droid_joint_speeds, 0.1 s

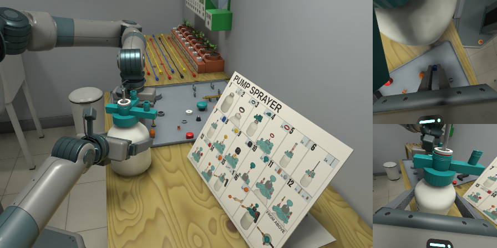R joints 56 23 -77 118 -117 38 -1, 455 189 93, 1 91 -42, 100 -1 0, 117. L joints 61 65 -70 135 76 -93 -12, 419 318 22, 0 0 -100, -98 -18 0, 16. Torso joints 629. Base. Camera 836 -485 593, -25 82 -51, 96 29 0

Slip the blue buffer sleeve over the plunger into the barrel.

[0.00, 0.00, 0.00, 0.00, 0.00, 0.00, 0.00, 0.16, 0.20, 0.01, 0.12, 0.07, 0.27, -0.17, 0.05, 0.89, 0.001, 0.000, 0.000, 0.00]
